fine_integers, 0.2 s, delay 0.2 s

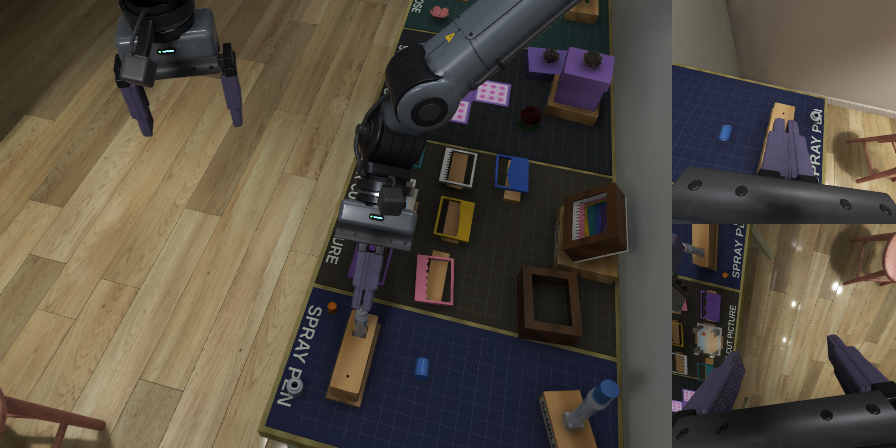R 459 41 303, 1 3 -100, 40 -91 -2, 94. L 545 278 127, 76 4 -64, 5 -100 0, 2. Base. Camera 881 335 752, -57 -16 -81, -27 96 0
45940,4114,30301,-30509,-6434,-243,9400,54499,27847,12731,-28269,-700,-13149,211,0,0,0

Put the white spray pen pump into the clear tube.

45942,4113,30297,-30505,-6431,-241,9400,54536,27854,12496,-28277,-690,-13140,3211,13,0,0
